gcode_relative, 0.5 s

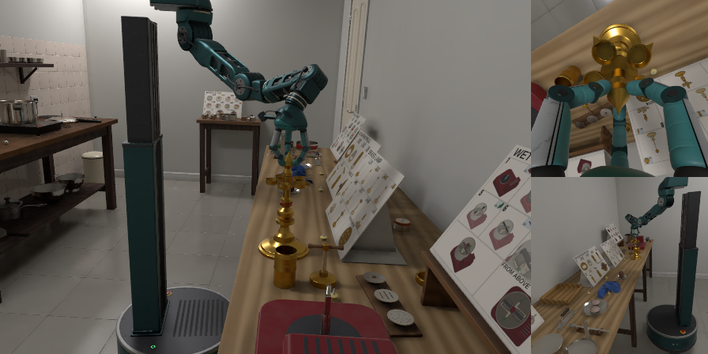R 378 -465 280, 0 0 -100, 89 45 0, 23, tips 0 -21 151, 16 9 150, -18 10 151. Base. Camera 194 -1569 535, 10 96 -26, 99 -10 4

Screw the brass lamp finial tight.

G91 G1 X0.0 Y0.4 Z-0.3 A0.1 B0.4 C-7.9 S8.6
M100 (thumb) 0.0 -0.8 0.9
M100 (index) 0.0 -0.3 0.7
M100 (middle) 0.0 0.2 -0.1
